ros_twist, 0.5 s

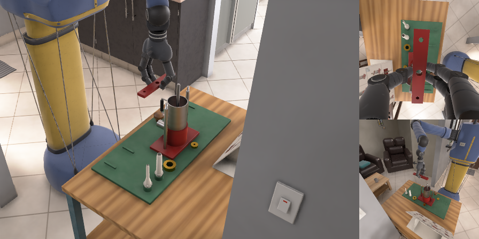R 834 -305 1229, 0 0 -100, -100 0 0, 26, tips 0 -25 176, 15 24 178, -15 24 178. Base. Camera 1561 -1261 2030, -42 65 -63, 82 57 5

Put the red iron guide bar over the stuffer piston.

twist: {linear: {x: 0.043, y: 0.183, z: -0.043}, angular: {x: 0.00, y: 0.00, z: 0.00}}
gripper: {position: 0.011}
thumb: {thumb_x: 0.000, thumb_y: 0.000, thumb_z: 0.000}
index: {index_x: 0.000, index_y: 0.000, index_z: 0.000}
middle: {middle_x: 0.000, middle_y: 0.000, middle_z: 0.000}
cmd_vel: {linear: {x: 0.000, y: 0.000}, angular: {z: 0.000}}
